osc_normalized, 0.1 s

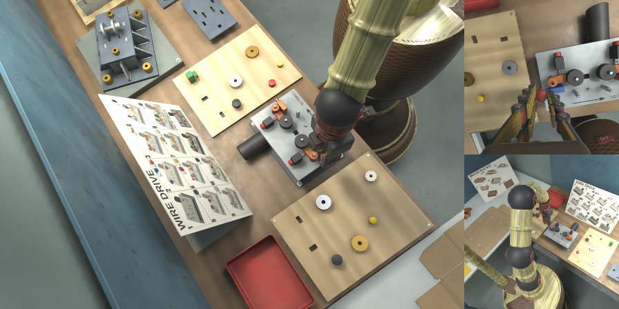R 513 149 122, 1 1 -100, -30 -95 -1, 20. Camera 776 287 1007, -11 -33 -94, -72 68 -15

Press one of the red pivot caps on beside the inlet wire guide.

[0.009, -0.046, -0.017, 0.000, 0.007, 0.055, 0.85]
